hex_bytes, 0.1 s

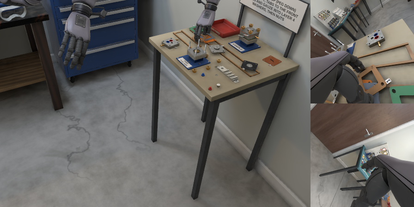R -254 536 826, -43 87 -24, 33 -10 -94, 96, tips 15 -12 123, 26 105 124, 5 106 125, -16 106 122, -40 102 103. L 268 771 1428, 6 100 2, 52 -5 85, 69, tips 15 -5 125, 24 -89 126, 5 -89 125, -11 -40 66, -27 -37 60. Base. Camera 797, 2 66 75, 100 -3 0

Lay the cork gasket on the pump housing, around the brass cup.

8008008008008008000008008008008008008008008008008008008008008008008018088058008008005F98007D38007F982B80080082E800800800800800800800800800800
